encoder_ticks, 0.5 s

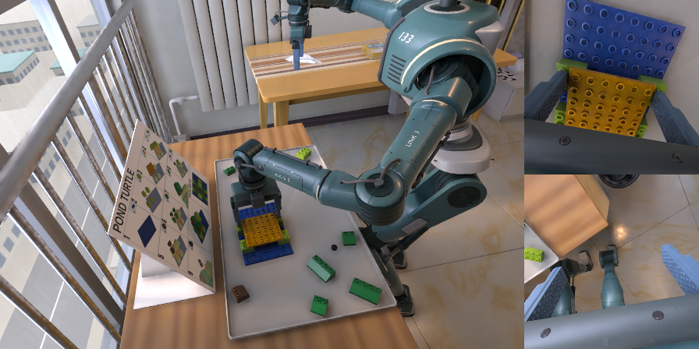R joints 96 52 -79 110 -81 103 -120, 420 -220 255, 0 0 -100, 0 -100 0, 110. L joints 52 59 -58 92 72 -89 -38, 467 365 48, 0 0 -100, -91 -42 0, 99. Torso joints 342. Base. Camera 286 943 700, 20 -74 -64, -98 -19 -8
3139,2639,1145,3301,1125,3220,678,110,2640,2722,1386,3094,2863,1036,1618,99,342,0,0,2048

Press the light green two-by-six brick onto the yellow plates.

3139,2639,1145,3301,1125,3220,677,110,2675,2656,1396,3117,2850,965,1829,96,342,0,0,2048
